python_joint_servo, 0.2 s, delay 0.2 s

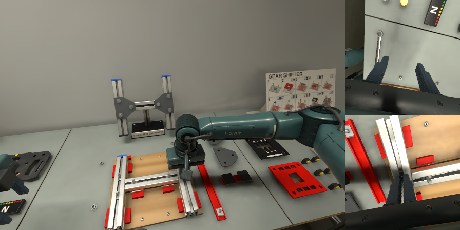R joints 78 36 -93 111 -102 84 -103, 395 -109 915, 0 0 -100, 0 100 0, 6. L joints 78 80 -79 125 87 -90 -46, 349 336 993, 0 0 -100, 100 0 0, 58. Torso joints 438. Base. Camera 115 -16 1382, 79 -15 -59, -18 -98 0
right.servo_j([1.368, 0.622, -1.632, 1.943, -1.788, 1.468, -1.800])
right.gripper.move(0.006)
left.servo_j([1.354, 1.402, -1.384, 2.183, 1.524, -1.570, -0.795])
left.gripper.move(0.058)
torso.move(0.438)
base.move(0.000, 0.000, 0.000)

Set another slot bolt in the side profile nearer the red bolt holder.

right.servo_j([1.379, 0.574, -1.615, 1.776, -1.762, 1.460, -1.921])
right.gripper.move(0.000)
